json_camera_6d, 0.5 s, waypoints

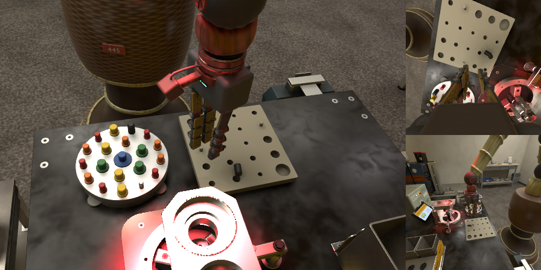R 9 14 597, -9 64 76, 60 65 -48, 25. Base. Camera 547, 8 -64 -76
{"arm": {"position": [0.009, 0.014, 0.597], "rotation": [0.798, -0.414, 0.438, 0.597, 0.646, -0.476], "gripper": 0.025}, "base": [0.000, 0.000, 0.000]}

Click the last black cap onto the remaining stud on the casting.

{"arm": {"position": [0.052, 0.030, 0.589], "rotation": [0.301, -0.711, 0.635, 0.950, 0.279, -0.139], "gripper": 0.024}, "base": [0.000, 0.000, 0.000]}
